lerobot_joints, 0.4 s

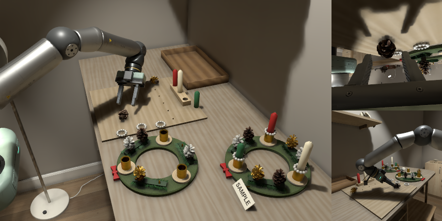R joints -23 63 14 57 -32 109 -20, 546 190 945, -41 -66 -63, 85 -53 0, 49. Torso joints 538. Camera 387 -767 1572, 26 78 -57, 94 -33 -1
{"j1.pos": -23.1, "j2.pos": 63.0, "j3.pos": 13.6, "j4.pos": 57.3, "j5.pos": -31.9, "j6.pos": 108.9, "j7.pos": -20.1, "grip.pos": 45, "t1.pos": 538.3}

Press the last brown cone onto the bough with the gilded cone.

{"j1.pos": -20.9, "j2.pos": 60.5, "j3.pos": 13.5, "j4.pos": 67.1, "j5.pos": -31.6, "j6.pos": 102.1, "j7.pos": -17.8, "grip.pos": 45, "t1.pos": 538.3}
